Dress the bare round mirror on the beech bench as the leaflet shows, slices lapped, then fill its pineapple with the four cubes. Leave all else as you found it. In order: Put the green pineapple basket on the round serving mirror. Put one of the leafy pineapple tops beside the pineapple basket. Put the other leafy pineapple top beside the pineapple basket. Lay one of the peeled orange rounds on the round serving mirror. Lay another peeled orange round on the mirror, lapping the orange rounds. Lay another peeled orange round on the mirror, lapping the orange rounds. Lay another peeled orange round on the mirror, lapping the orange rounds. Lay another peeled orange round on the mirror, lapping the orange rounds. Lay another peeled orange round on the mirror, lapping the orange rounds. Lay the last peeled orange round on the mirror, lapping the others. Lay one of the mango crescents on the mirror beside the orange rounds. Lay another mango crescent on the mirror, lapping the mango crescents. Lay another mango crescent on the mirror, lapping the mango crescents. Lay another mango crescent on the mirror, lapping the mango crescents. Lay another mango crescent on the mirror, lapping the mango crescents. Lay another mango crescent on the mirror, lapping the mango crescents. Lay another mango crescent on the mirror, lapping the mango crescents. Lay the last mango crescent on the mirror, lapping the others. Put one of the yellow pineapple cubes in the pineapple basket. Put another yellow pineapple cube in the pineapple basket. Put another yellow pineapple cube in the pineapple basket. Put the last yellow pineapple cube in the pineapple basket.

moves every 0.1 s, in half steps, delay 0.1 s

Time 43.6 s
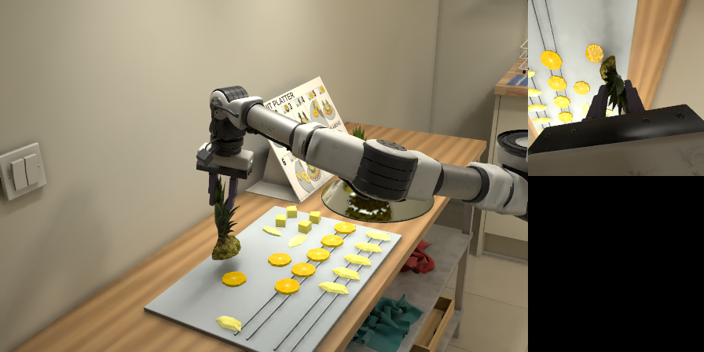C523 R472636531486599504404485523030e547592470

R537496552500536500500
R547496565500546500500
R554496572500552500500
R557496575500554500500
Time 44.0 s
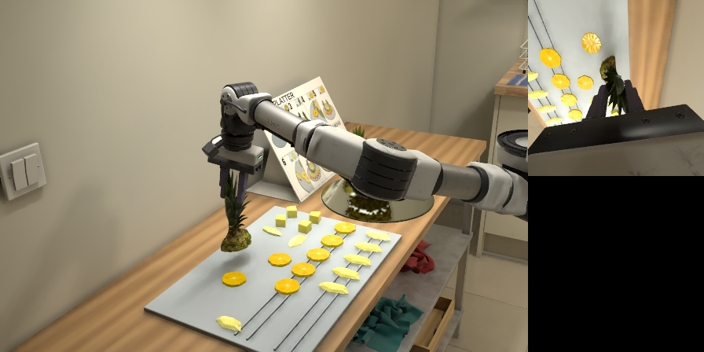C523 R478636540487599507411485544030e546592471

R558494577500556500500
R558494577500556500500
R559494576502556499500
R559496576502556499500
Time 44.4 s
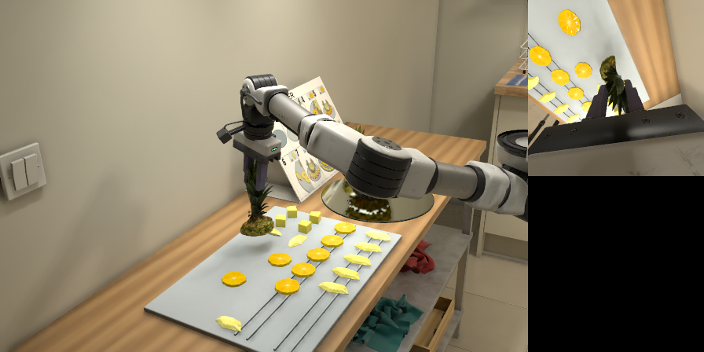C523 R490635555490599511435485575030e545592475

R559496576500556500500
R558494577500556500500
R559494576500556500500
R559496576500556500500
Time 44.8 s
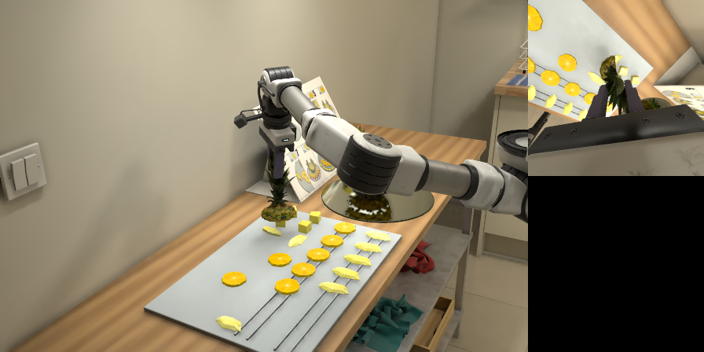C523 R503634571495599514470485594030e542593482

R559496576500556500500
R559494576502556499500e485514560
R558494574501556497500
R558496574499556498500
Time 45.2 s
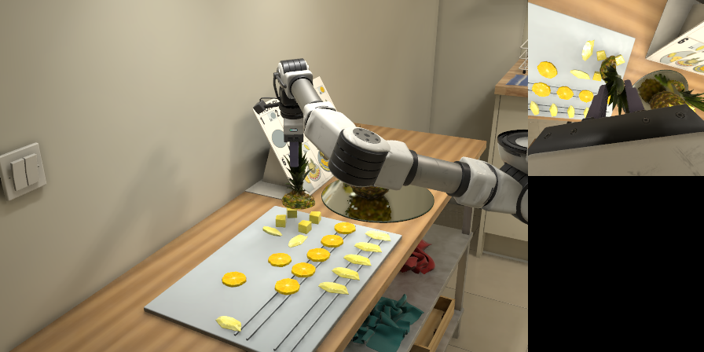C523 R515633586501599515509485598030e539595493

R558496574500554500500
R561496575500554500500
R560496573502556499500
R558500574502556499500
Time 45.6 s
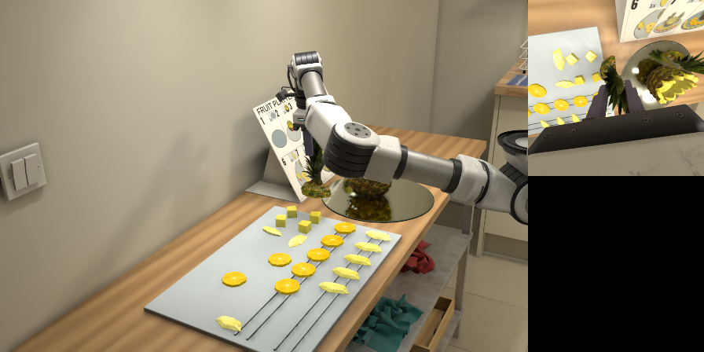C523 R527632601507599513547485587030e538596508

R558506574500556500500
R558514574500556500500
R554528567500552500500
R547542557500544500500
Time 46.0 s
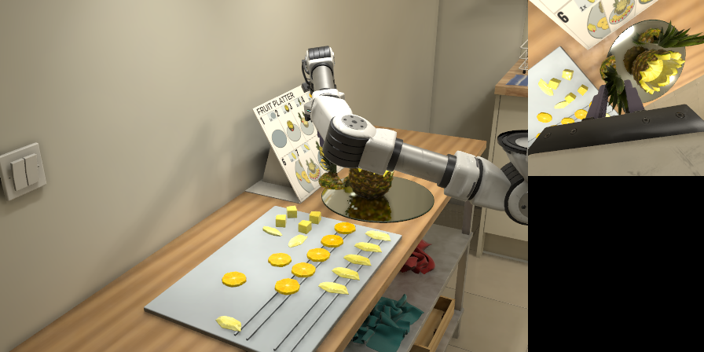C523 R540633617512599509577485561030e539598525

R535550542501532502500
R518552524501518502500
R507546510500508500500
R502534503
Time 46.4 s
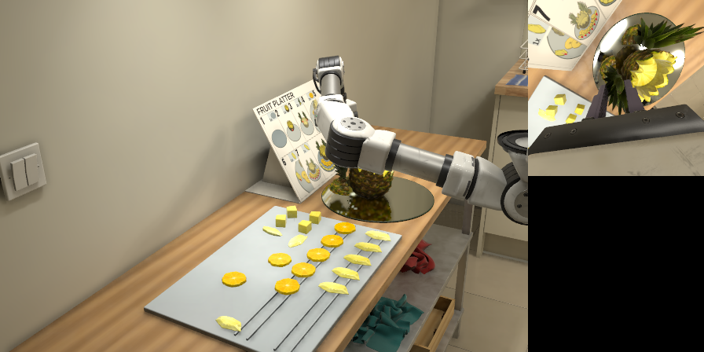C523 R547643626513599506590485541030e541603534

R500522500
hold
R500502500500500500511
hold
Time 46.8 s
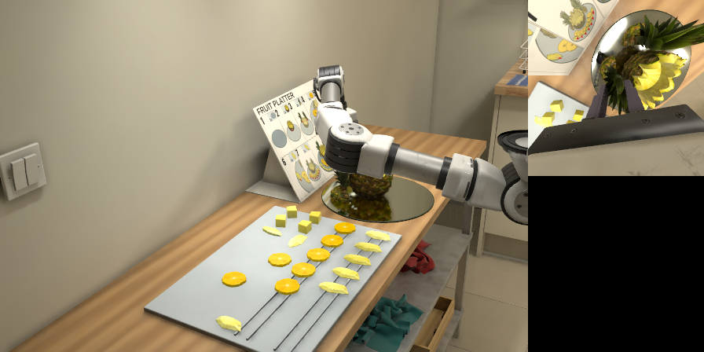C523 R547648626514599506590485540030e540605534

hold
hold
hold
hold
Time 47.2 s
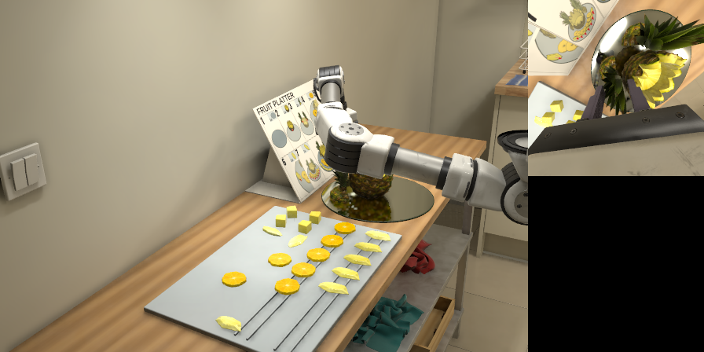C523 R547648626514599506591485540041e540605535

R500476500
R500450500
R500426500
R503420493
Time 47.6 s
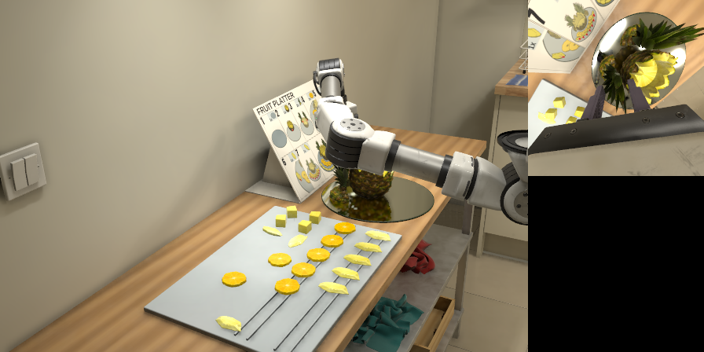C523 R547642626514599506590485540041e541603535

R509436470501506502500
R516466444501514504500e488490453
R519506423502520506500
R521538415503524508500
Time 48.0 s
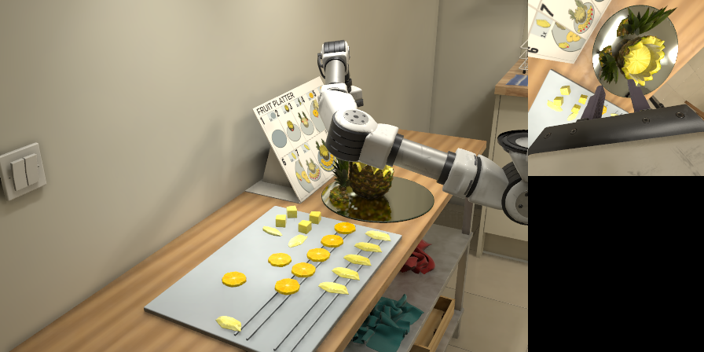C523 R549631618512599505593487534041e541597531

R520556410503524508500
R516560411503524508500
R507562412502524506500
R497564411502524506500
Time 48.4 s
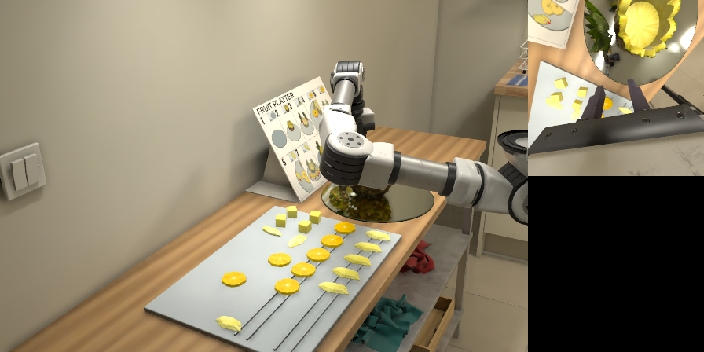C523 R553642600507600506598492517041e536603512

R486562413503524505500
R477560414504522507500
R469560417503522505500
R468562423502520506518
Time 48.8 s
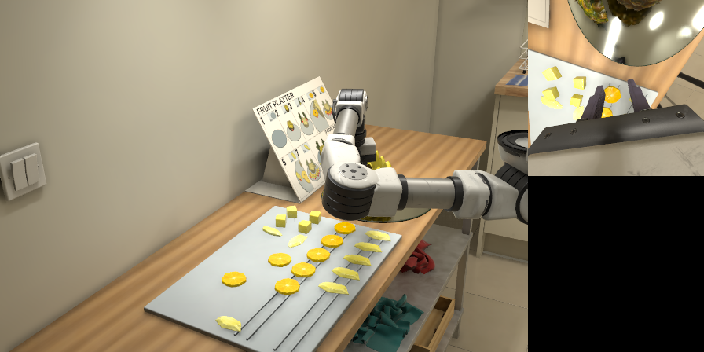C523 R550655582503600509600497501041e536611493

R472556439502516503500
R481548457502512503500
R490528478
R497512492
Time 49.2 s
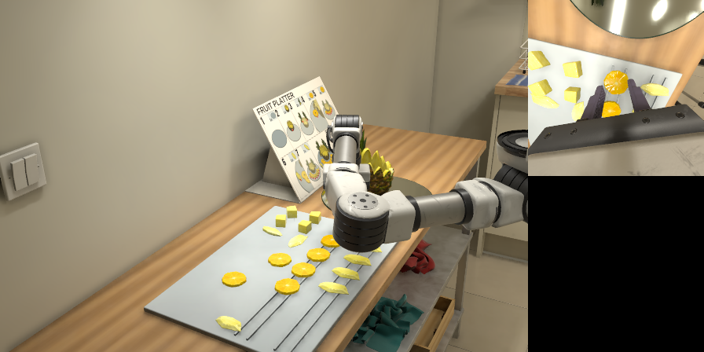C523 R545665571501599510599500490046e539619477

hold
R500500500
hold
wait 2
R501520497
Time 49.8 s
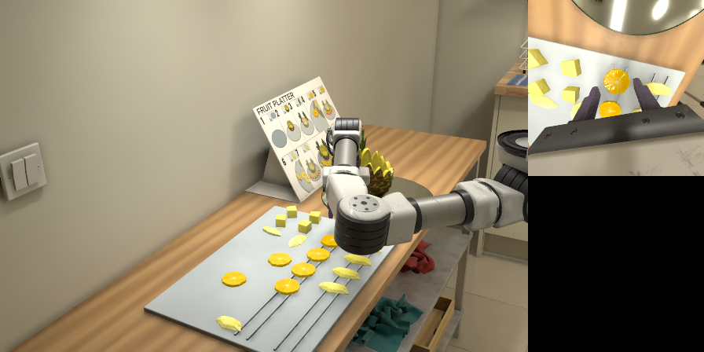C523 R545666571501599510599500490059e539620476

R501538494
R499544496e503530493
R499536498
R500524500
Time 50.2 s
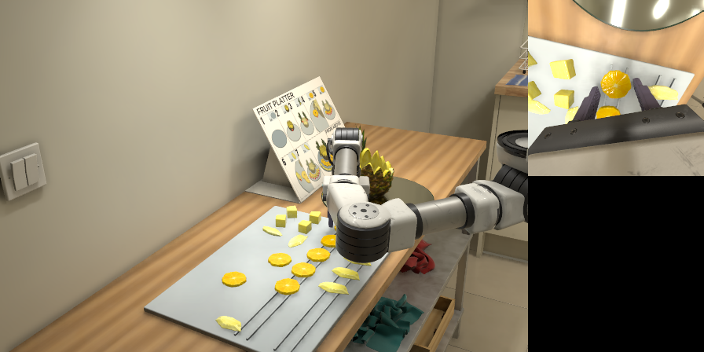C523 R545673570501599510599500490059e540623475

hold
hold
R500500500500502500497
hold
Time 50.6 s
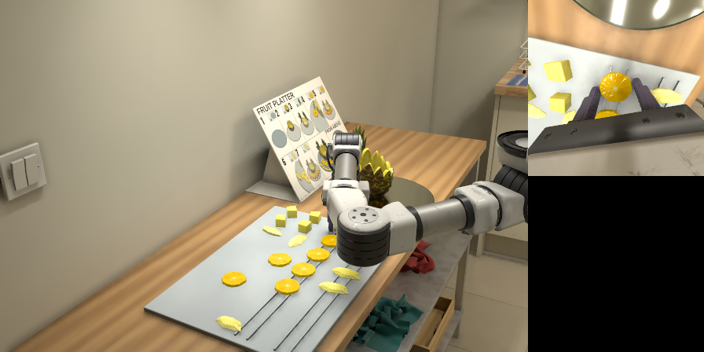C523 R545675570501599510599500490059e540625475

R500500500500500500500
R500500500500498500497
hold
R500500500500500500497
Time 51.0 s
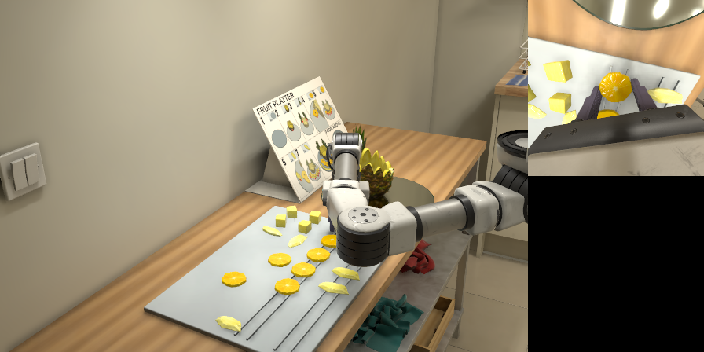C523 R545675570501599510599500490053e540625475

hold
hold
R500496500500500500497
R500484500
R500470500
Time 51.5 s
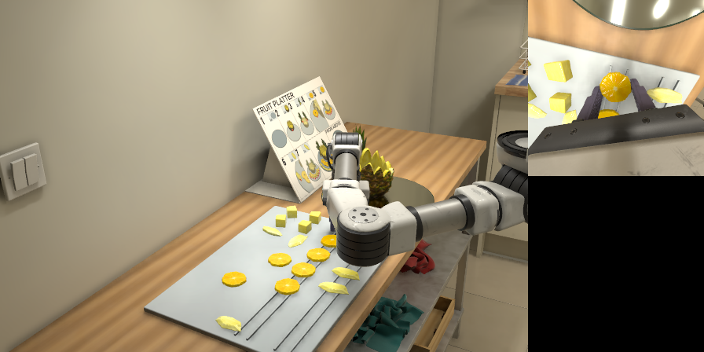C523 R545674570501599510599500490050e540625475

R500458500
R500458500
R500472500
hold
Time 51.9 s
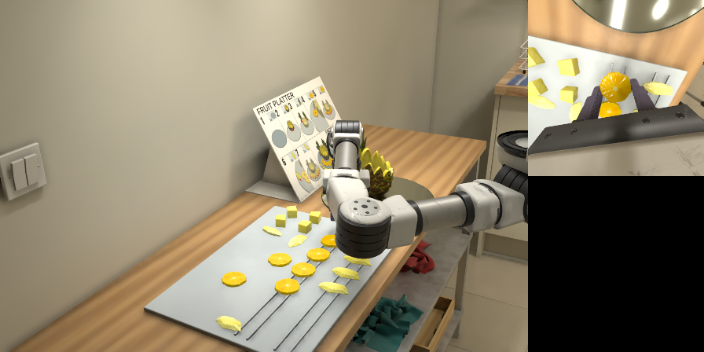C523 R545666570501599510599500490050e540621475

hold
hold
R512502521
R525502546
R535504568
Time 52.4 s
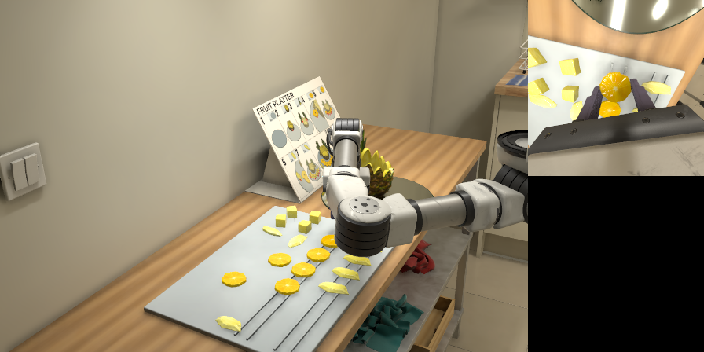C523 R545666571501599510599500490050e539621477

R541508576
R544510586e482502596
R548514591e486504598
R547518586e492508596
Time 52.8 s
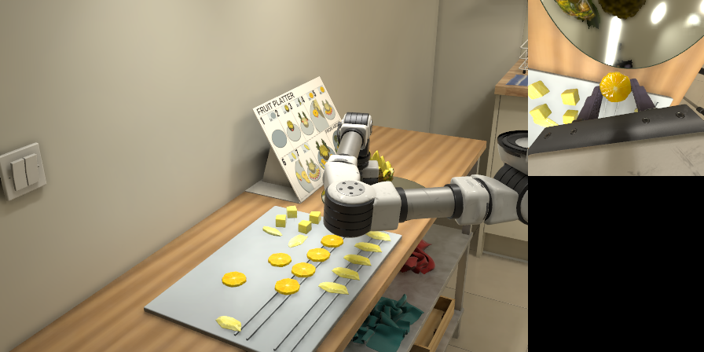C523 R553667586501600510599500490050e535620493

R542522575
R531528558
R520532542
R510532522
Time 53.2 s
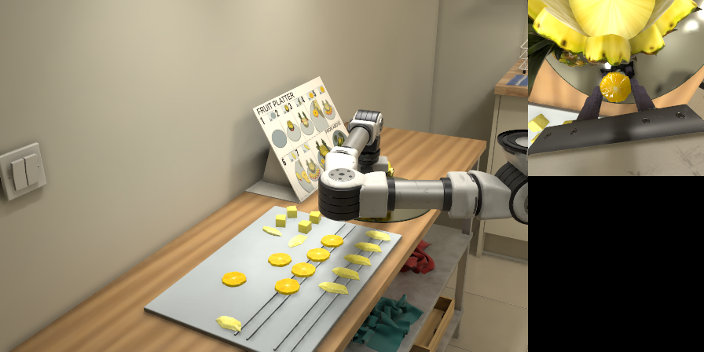C523 R562672602502600510599499490050e534621511

R504526507
R500514500
R500504500501500502507
R500500500
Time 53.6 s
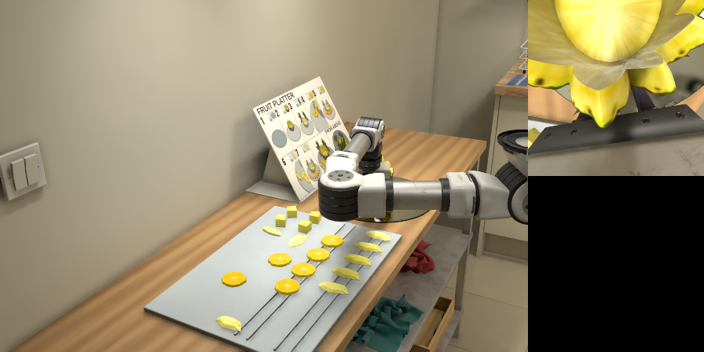C523 R563677605501599510599500490050e535624514

hold
hold
hold
hold
R500484500
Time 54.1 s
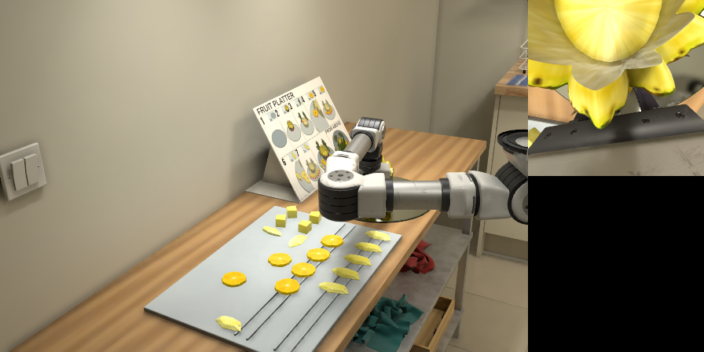C523 R563677605501599510599500490057e535623514

R498466497
R487454477
R475454454
R460464428
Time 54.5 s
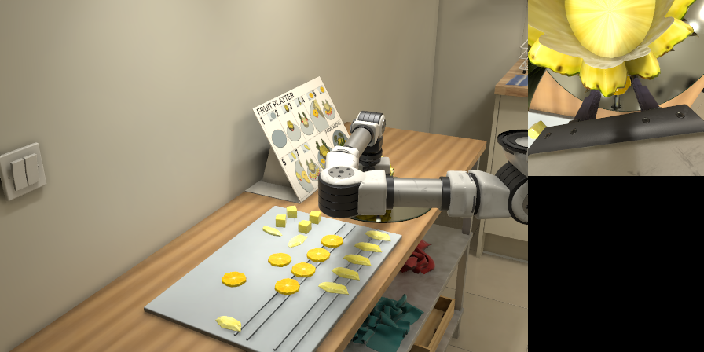C523 R562672603501599510599501490057e534621512

R452474412
R447484405499500498500
R446486404e517508398
R448490403
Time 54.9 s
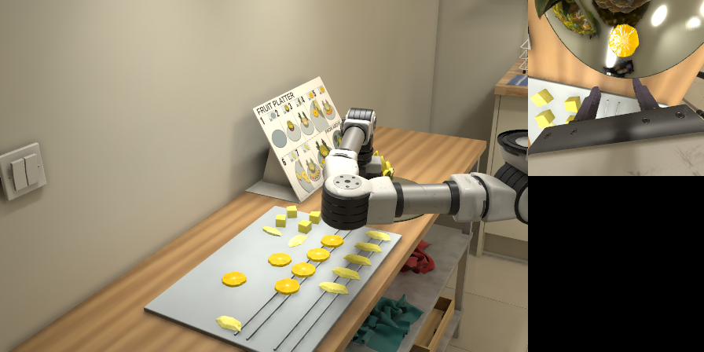C523 R553666587501599511599500490057e535618493

R448494403
R446498404
R448500407
R457506420
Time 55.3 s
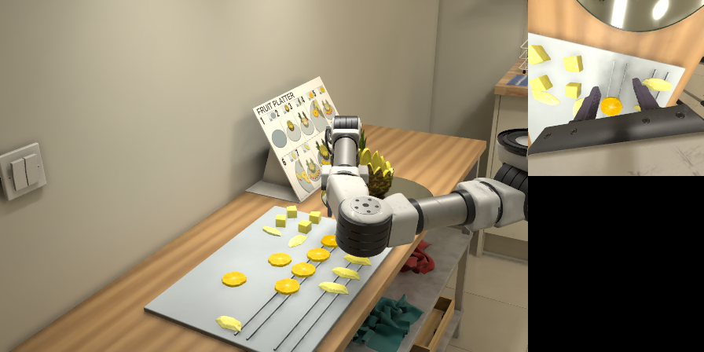C523 R542664567501599511599500490057e541620472

R468512440
R482510466
hold
hold
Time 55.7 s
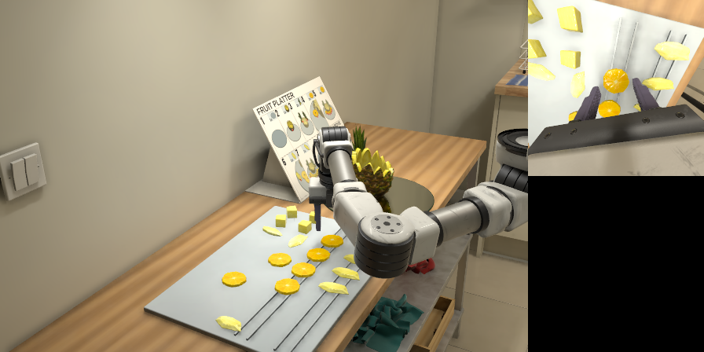C523 R535666554501599511599500490057e547622460

hold
hold
hold
hold
R499520503e499520503
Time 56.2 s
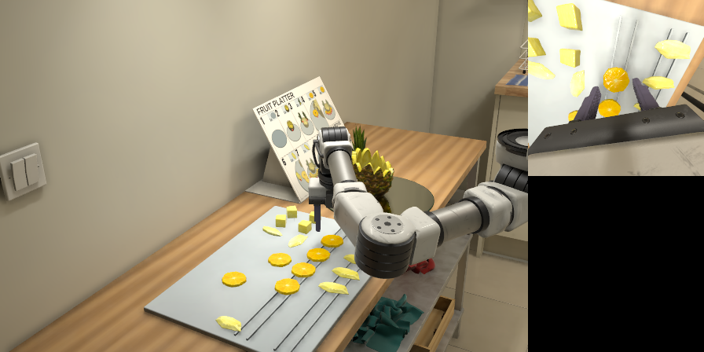C523 R535666554501599510599500490057e547622460

R499540503e499526506
R499546503
R499538498
R500520500
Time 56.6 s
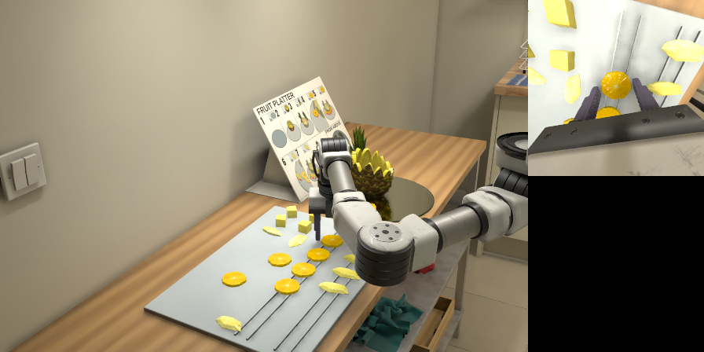C523 R535673555501599510599500490057e546626461

hold
R500502500
R500500500500500500497
hold
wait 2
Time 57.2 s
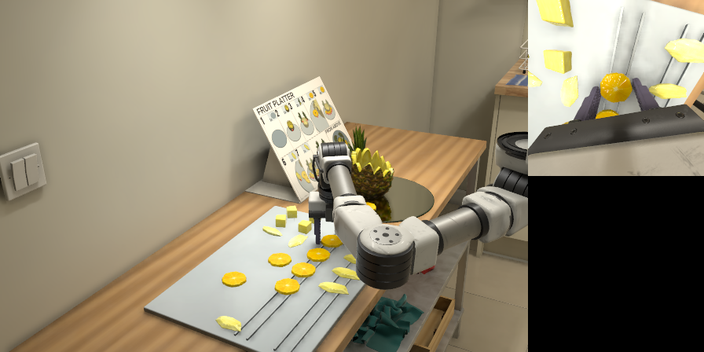C523 R535675555501599510599500490057e547628460

hold
R500500500500500500497
hold
hold
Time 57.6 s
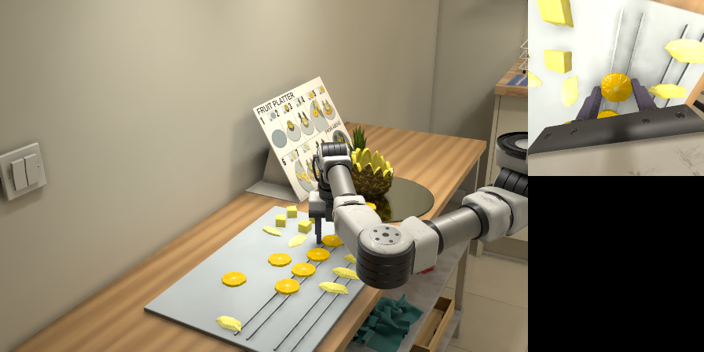C523 R535675555501599510599500490052e547627460

R500498500500500500497
R500486500
R500470500
R500458500
R500458500
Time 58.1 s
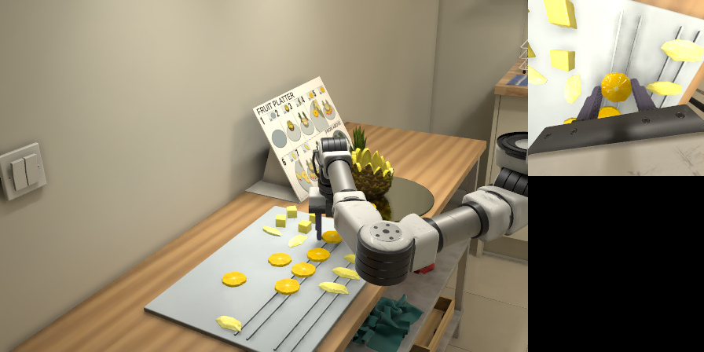C523 R535671554501599510599500490051e547626460

R500472500
hold
hold
hold
R515500516501498502500
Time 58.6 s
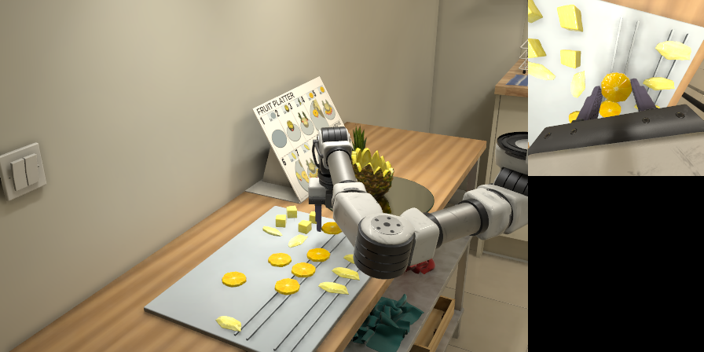C523 R535666555501599510599500490051e546623461

R532498534499494503500
R545498550501492504500
R552498557502492506500
R560498566502490506500
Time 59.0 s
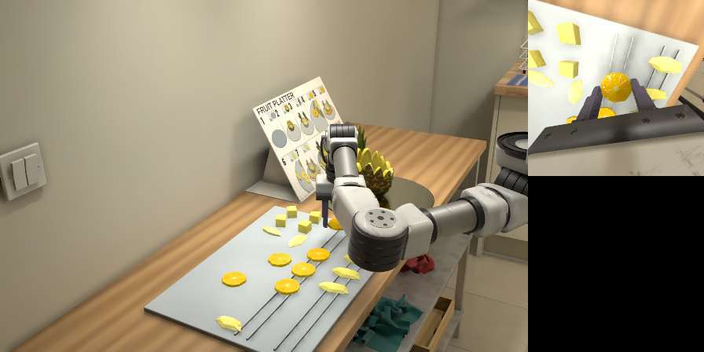C523 R540666560499599510600502493051e544621466

R566498574503488508500
R568498578503488508500
R570496578503488508500
R570496578502488506500e478484608
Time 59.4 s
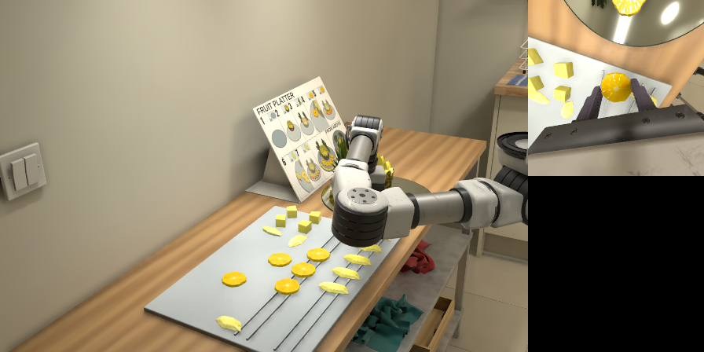C523 R554665575493599511600507501051e538617481

R570498578502488506500
R562502579502488506500
R550506580503488508500
R537516574502492506500
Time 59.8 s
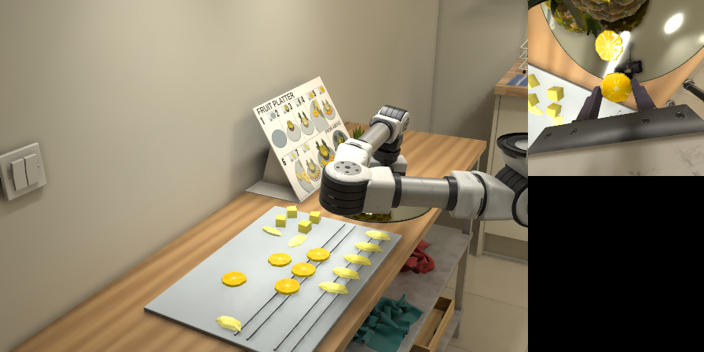C523 R567665590487599511599512510051e535613504

R523526564502494503500
R513536542501496502500
R505540523501498502500
R503534508
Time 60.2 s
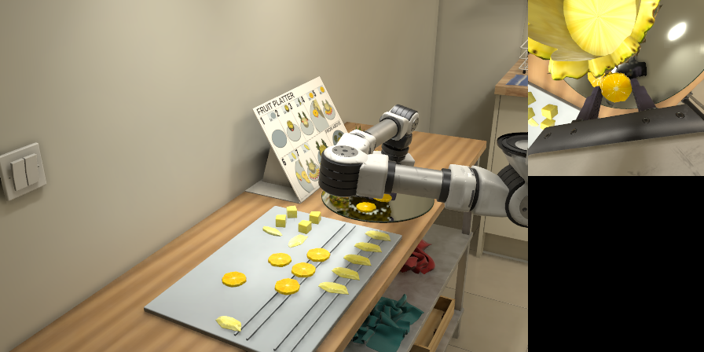C523 R573670603484598511598515515051e536613521

R501526502
R500514500
R500504500500500500507
hold
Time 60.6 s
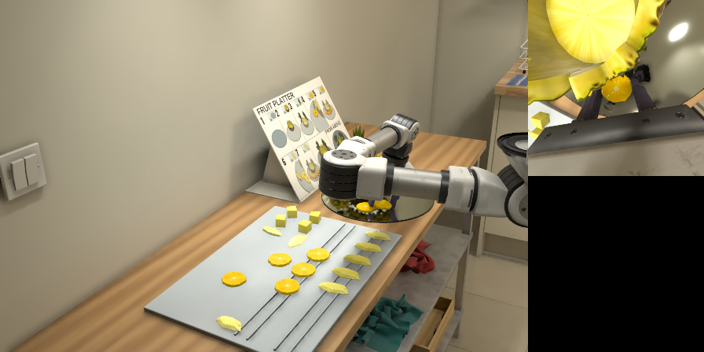C523 R573676604483598511598515515051e536615522

hold
hold
hold
hold
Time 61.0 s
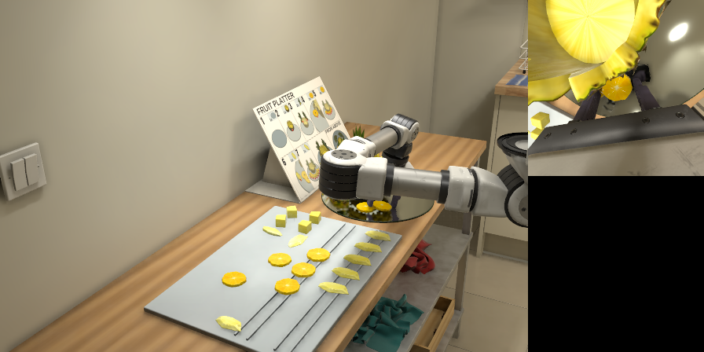C523 R574676604483598511598515515058e536615522

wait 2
R500484500
R498468497
R483456478500502500500
R469458456501504497500e494494439
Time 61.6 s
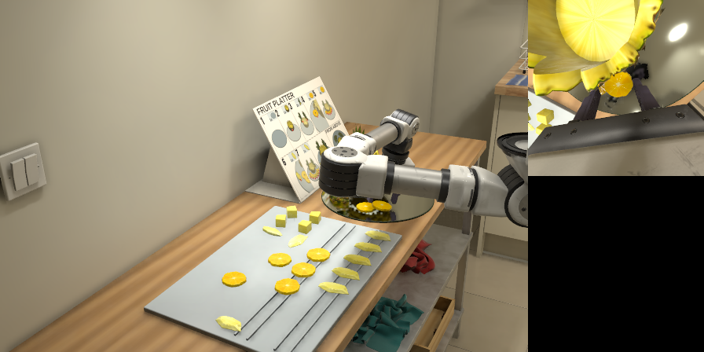C523 R573671604483598511598515515058e536614522

R451466432499506496500
R442478419498506494500
R435488411498508494500
R435494409498508494500
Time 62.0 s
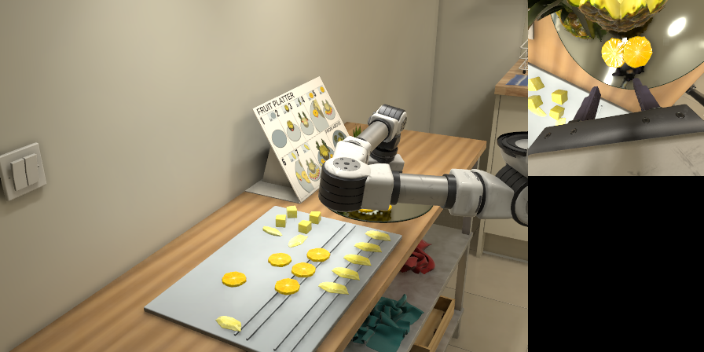C523 R563665590487598511599512511058e535613504

R435496409498508494500
R435496409498508494500
R435496409498508494500e533526394
R435496409497508492500
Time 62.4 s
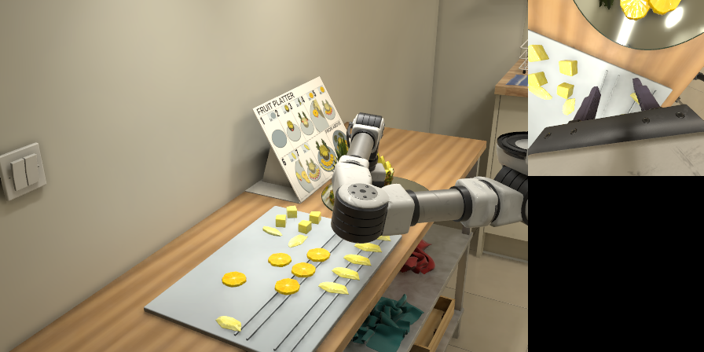C523 R549664571492599512600508505058e538616479

R435498409497508492500
R435498409498508494500
R436500410497508495500
R438504414497508495500
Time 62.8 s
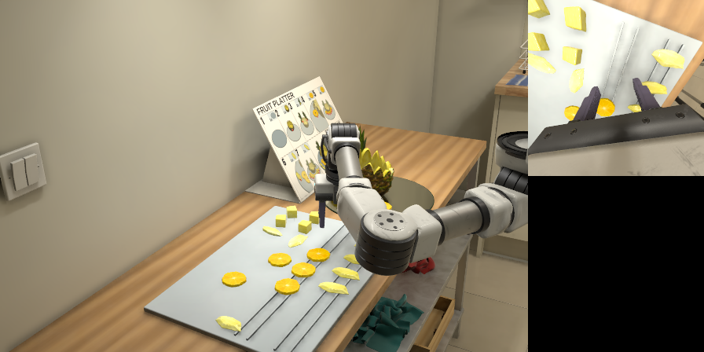C523 R536663552497599512600503499058e547620460

R449510426497508495500
R461514444498506497500
R477512469
hold
